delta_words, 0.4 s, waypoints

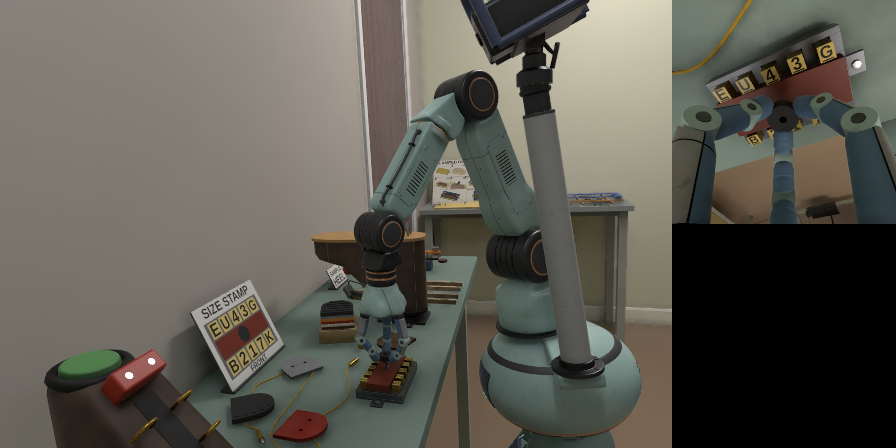R 66 421 880, -1 100 2, 96 1 28, 21, tips 0 -19 146, 15 8 146, -17 9 146. Base. Camera 485, -1 17 99, 100 8 0

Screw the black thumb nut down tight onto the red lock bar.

R up 1 away 1 close 15t500512495i488491493m512493495 B500500500
